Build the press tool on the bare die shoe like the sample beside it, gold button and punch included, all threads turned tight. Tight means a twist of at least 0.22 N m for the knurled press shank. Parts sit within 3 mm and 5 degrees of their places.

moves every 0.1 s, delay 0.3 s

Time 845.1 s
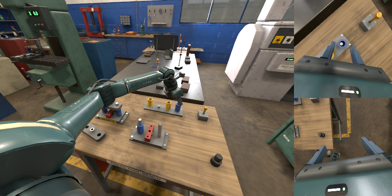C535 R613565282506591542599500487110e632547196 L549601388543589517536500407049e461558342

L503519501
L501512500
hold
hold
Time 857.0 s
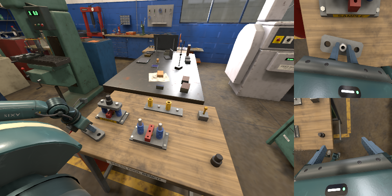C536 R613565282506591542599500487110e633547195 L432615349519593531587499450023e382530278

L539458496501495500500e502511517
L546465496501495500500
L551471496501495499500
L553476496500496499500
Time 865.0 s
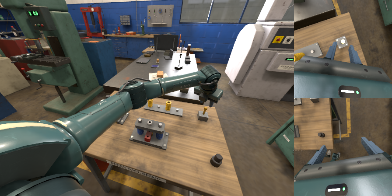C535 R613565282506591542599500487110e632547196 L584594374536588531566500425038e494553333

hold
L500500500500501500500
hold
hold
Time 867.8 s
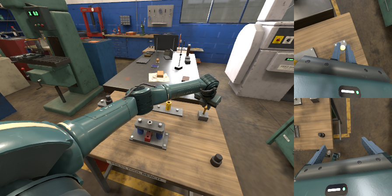C535 R613565282506591542599500487110e632547196 L587601377537587532566500425017e497555331

L493474497
L481473492
L468471487499501500500
L458474483499502501500
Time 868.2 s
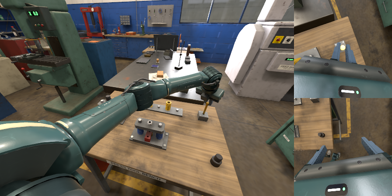C535 R613565282506591542599500487110e632547196 L587593377537587532566500425017e497552332

L453477481
L451481480500502501500
L451484479
L450486478499502500500
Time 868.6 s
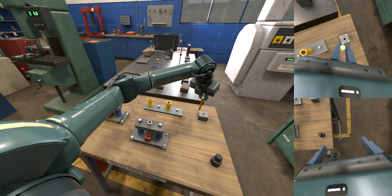C535 R613565282506591542599500487110e632547195 L573581371537587532565500424017e483549339

L449487478
L449488479499502501500
L449488479499502501500
L449489479
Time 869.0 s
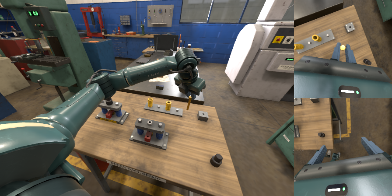C535 R613565282506591542599500487110e632547196 L550573361539587531563500422017e458549343

L449491478499501500500
L449494478499502500500
L450497479499502501500
L455503481
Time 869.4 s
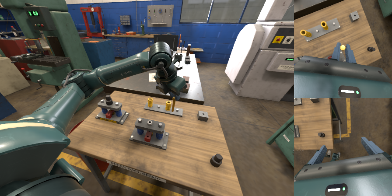C535 R613565282506591542599500487110e632547195 L529568352539587530561500421017e438548341

L463509484500501501500
L477512490
L489511495499501500500
L497508499
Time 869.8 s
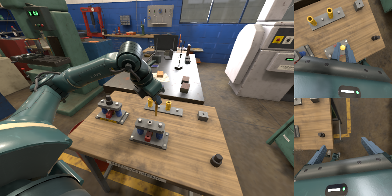C535 R613565282506591542599500487110e632547196 L511569344539587529559500420017e419548334

L499505500
hold
L500501500
hold
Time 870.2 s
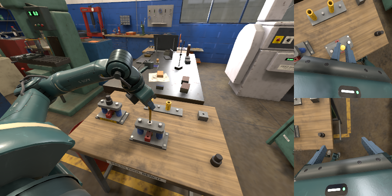C535 R613565282506591542599500487110e632547196 L508572343540587528559499419017e415548331

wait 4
L500501500
L500502500501500500500
L499504501
L499505501
L500505500
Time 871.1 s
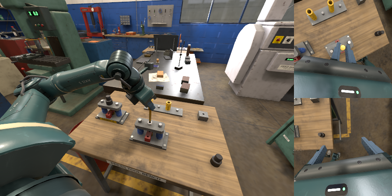C535 R613565282506591542599500487110e632547196 L508573343539587528559500419017e415549331

L500505500
L500505500
L500506500
L500506500
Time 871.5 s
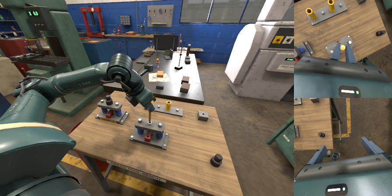C535 R613565282506591542599500487110e632547196 L508575343539587529559500419017e414549330

L500506500
L500505500
L500505500
L500506500
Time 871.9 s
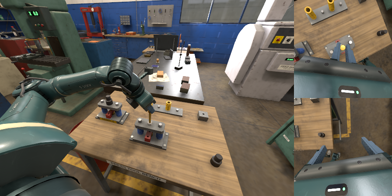C535 R613565282506591542599500487110e632547196 L507578343539587529559500419017e414550330

L500506500
L500505500
L500505500
L500506500
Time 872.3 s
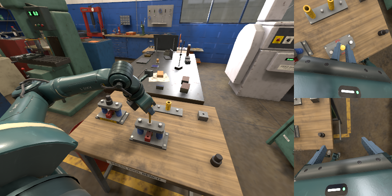C535 R613565282506591542599500487110e632547196 L507580343539587529559500419017e413551330

L500506500
L500505500
L500505500
L500505500
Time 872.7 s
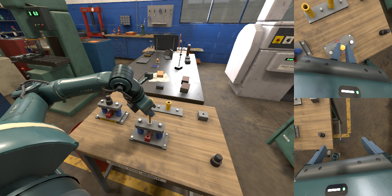C535 R613565282506591542599500487110e632547196 L508582343539587529559500419017e413552329

L500506499
L500506499
L500506500
L500505500500500499500
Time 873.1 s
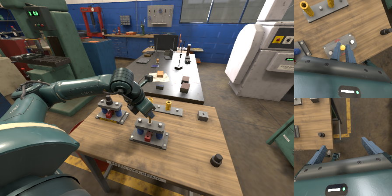C535 R613565282506591542599500487110e632547196 L508585344539587529559500419017e412552329

L500505500
L500505500
L500506500e498498499
L500506500
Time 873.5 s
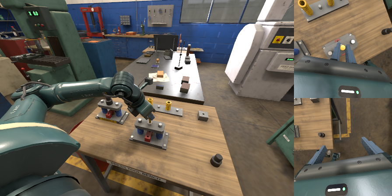C535 R613565282506591542599500487110e632547196 L507587343540587529559500419017e412553328

L500505500
L500506499
L500506500
L500506500
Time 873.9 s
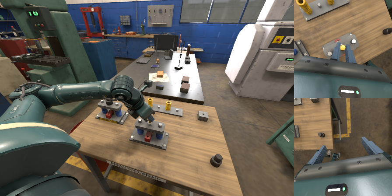C535 R613565282506591542599500487110e632547195 L507590344540587529559500419017e411553328

L500505500
L500505500
L500505500
hold
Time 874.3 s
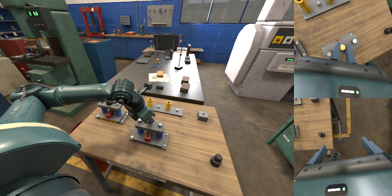C535 R613565282506591542599500487110e632547195 L507592343540587529559500419017e411554328

L500500500
hold
hold
hold
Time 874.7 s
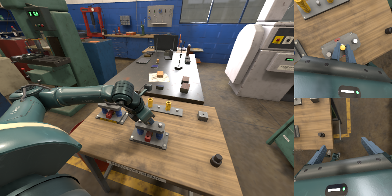C535 R613565282506591542599500487110e632547196 L507593344540587530559500419017e411554328

hold
hold
L500500500500500500514
hold
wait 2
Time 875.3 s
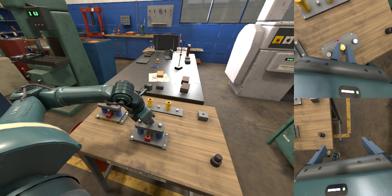C535 R613565282506591542599500487110e632547195 L507593344540587529559500419022e411554328

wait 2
L500494500
L502487499500500501525
L510482495499500502500
L521482490498499503500
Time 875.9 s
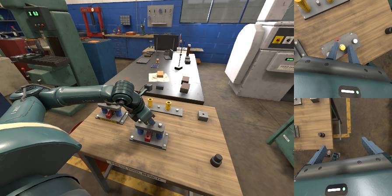C535 R613565282506591542599500487110e632547195 L507593344540587529559500419031e411554328

L534488484496499505500
L544495479494498508500
L549502476493498509500
L550506476493498509500
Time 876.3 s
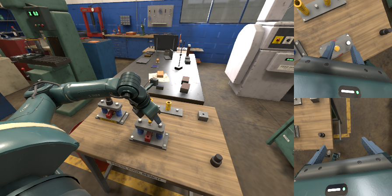C535 R613565282506591542599500487110e632547196 L516586340536589527560500420056e424555335

L550508475493498509500e574500507
L550509475494498509500e569497501
L549511476494498509500
L549513476493498509500
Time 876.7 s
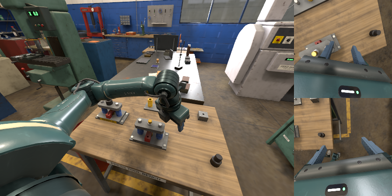C535 R613565282506591542599500487110e632547195 L537588330523596518562500422056e456556342

L548515476492499508500
L547517477493499508500
L544520479494498507500
L538523482495498506500
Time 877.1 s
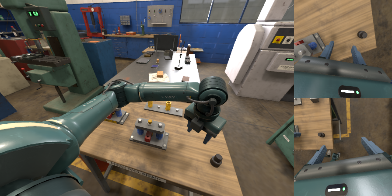C535 R613565282506591542599500487110e632547195 L557593319509599508564500423056e483556338

L525522488496499503500
L514518494
L505512498
L502506499
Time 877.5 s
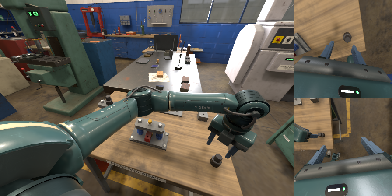C535 R613565282506591542599500487110e632547196 L572602312499600500566501425056e500558329

hold
hold
hold
hold
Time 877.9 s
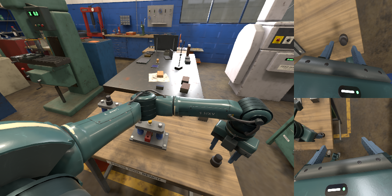C535 R613565282506591542599500487110e632547195 L574605311500600500566500425056e501559328

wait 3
L500505500
L501511500
L501520500
L501527499
L500528500500501500500
L500524500
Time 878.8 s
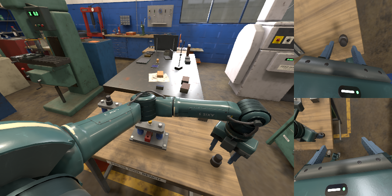C535 R613565282506591542599500487110e632547195 L574607311500600500566500425056e501560327

L500517500500500500500
L500511500
L500505500
hold
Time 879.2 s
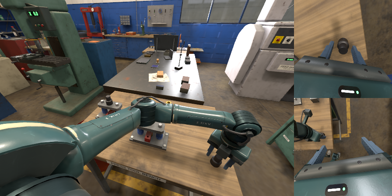C535 R613565282506591542599500487110e632547195 L574619311500600500565500424056e501566326

L500500500
L500500500500500500470
hold
hold
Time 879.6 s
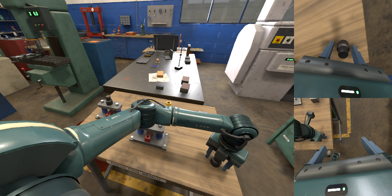C535 R613565282506591542599500487110e632547195 L574621311500600500565500424056e501566326

hold
hold
hold
hold
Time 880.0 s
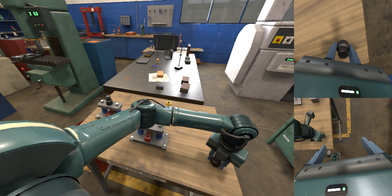C535 R613565282506591542599500487110e632547195 L574621311500600500565500424036e501566326

hold
L500495500
L499490500
L495481503
L488474506
L476469511
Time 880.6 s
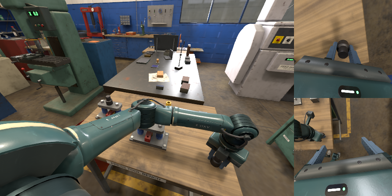C535 R613565282506591542599500487110e632547195 L574619311500600500565500424035e500565326

L466468515
L459470519
L457472521
L455475521e456482520
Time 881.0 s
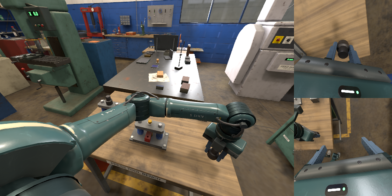C535 R613565282506591542599500487110e632547195 L565608315500600500565500424035e492561333

L454477521500500501500e456479517
L453478522e454475514
L453479522e452478510
L453480522
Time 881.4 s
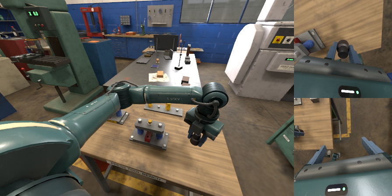C535 R613565282506591542599500487110e632547195 L547597324500600500566500424035e474554341

L453481522
L452483522
L453486522
L458493520
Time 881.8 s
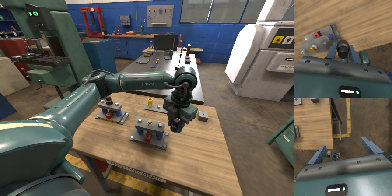C535 R613565282506591542599500487110e632547195 L527589333500600500565500424035e454548343

L466500516
L478506510
L490508505
L497507502
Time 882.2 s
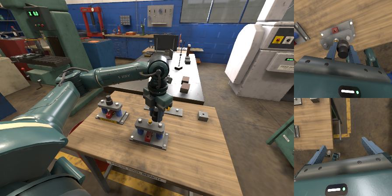C535 R613565282506591542599500487110e632547195 L509586341500600500565500424035e436546341

L499504501
L500502500
L500500500
hold
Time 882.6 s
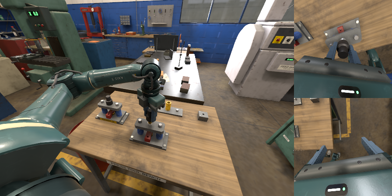C535 R613565282506591542599500487110e632547195 L506588343500600500565500424035e433548340

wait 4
L500500500
L500502499
L500504499499500500500
L500504499
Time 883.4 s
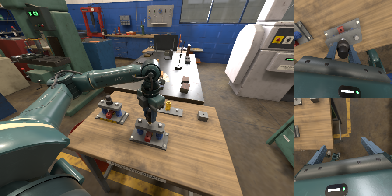C535 R613565282506591542599500487110e632547195 L506589343500600500565500424035e433548340

L500504500
L500505500
L500505500
L500505500
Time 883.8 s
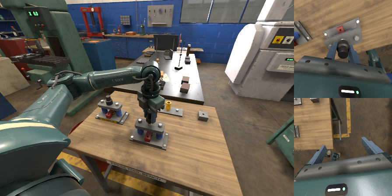C535 R613565282506591542599500487110e632547195 L506591342500600499565500424035e433549340

L500504500
L500504499
L500504499
L500505500
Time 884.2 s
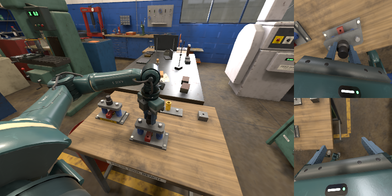C535 R613565282506591542599500487110e632547195 L506593342500600499565500424035e433550339

L500505500
L500504500
L500503500
L500499500500500500500
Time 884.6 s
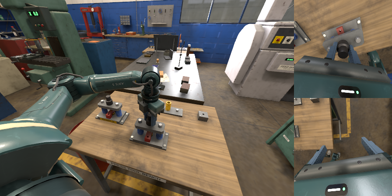C535 R613565282506591542599500487110e632547195 L506595342500600499565500424035e432550339

hold
hold
hold
hold
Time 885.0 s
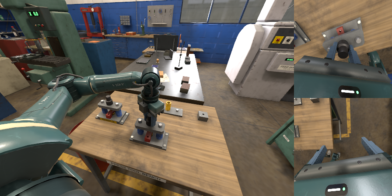C535 R613565282506591542599500487110e632547195 L506595342500600500565500424035e432550339

hold
L500500500500502500500
L500500500500512500500
L500501500500525500500
L500501500500539500500
L500501500500549500500
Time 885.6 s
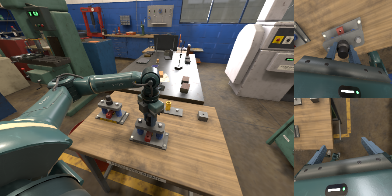C535 R613565282506591542599500487110e632547195 L506595342500600500563500423035e432550339

L500501500500554500500
L500501499500556500500
L500501499500556500500
L500501499499556500500
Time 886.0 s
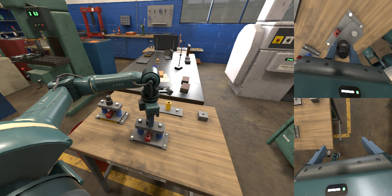C535 R613565282506591542599500487110e632547195 L506595342500600500500500400035e432551339

L500501499499556500500
L500501499499556500500e499497500
L500501499500555500500
L500501499500555500500
